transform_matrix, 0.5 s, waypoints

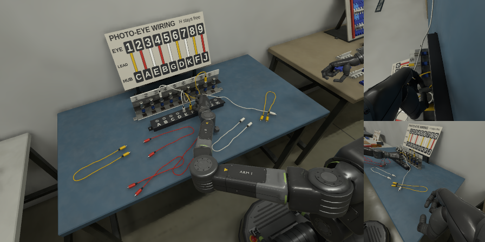R 433 -349 162, -22 42 -88, 89 46 0, 9, tips 17 30 107, 18 64 107, 7 44 74, -10 40 66, -21 39 60. L 708 268 51, 83 30 -47, -46 84 -29, 1, tips 14 -35 106, 19 -57 108, 7 -45 62, -10 -43 55, -22 -42 51. Base. Camera -7 620 785, 63 -23 -74, -40 -91 -6
right matrix: -0.403 0.889 -0.216 0.433 0.785 0.457 0.418 -0.349 0.470 -0.002 -0.882 0.162; gripper: 0.009; thumb: 0.017 0.030 0.107; index: 0.018 0.064 0.107; middle: 0.007 0.044 0.074; ring: -0.010 0.040 0.066; little: -0.021 0.039 0.060
left matrix: -0.303 -0.462 0.834 0.708 -0.457 0.838 0.298 0.268 -0.836 -0.290 -0.465 0.051; gripper: 0.001; thumb: 0.014 -0.035 0.106; index: 0.019 -0.057 0.108; middle: 0.007 -0.045 0.062; ring: -0.010 -0.043 0.055; little: -0.022 -0.042 0.051
base: 0.000 0.000 0.000

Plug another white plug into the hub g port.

right matrix: -0.402 0.889 -0.216 0.433 0.785 0.457 0.418 -0.349 0.471 -0.002 -0.882 0.162; thumb: 0.017 0.029 0.106; index: 0.018 0.065 0.107; little: -0.022 0.039 0.060
left matrix: -0.298 -0.451 0.841 0.706 -0.472 0.836 0.281 0.264 -0.830 -0.313 -0.462 0.043; gripper: 0.000; thumb: 0.020 -0.056 0.093; index: 0.023 -0.037 0.094; middle: 0.007 -0.044 0.062; ring: -0.011 -0.044 0.055; little: -0.021 -0.041 0.051
